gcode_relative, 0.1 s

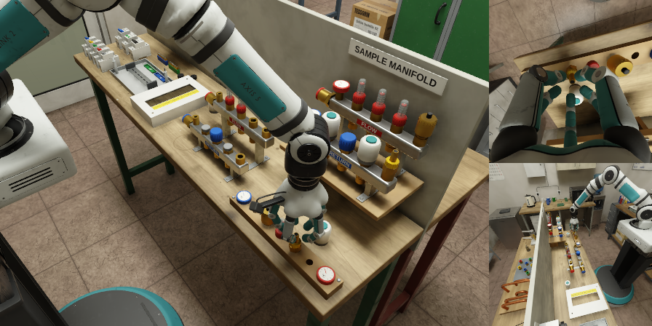R 491 -405 103, 0 0 -100, 93 36 0, 34, tips 0 -25 146, 24 -8 147, 15 20 147, -14 20 147, -24 -7 147. Base. Camera 93 -744 768, 45 59 -68, 78 -62 -2

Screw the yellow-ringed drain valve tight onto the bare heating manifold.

G91 G1 X1.5 Y1.3 Z-7.0 A0.0 B0.0 C0.0 S33.6
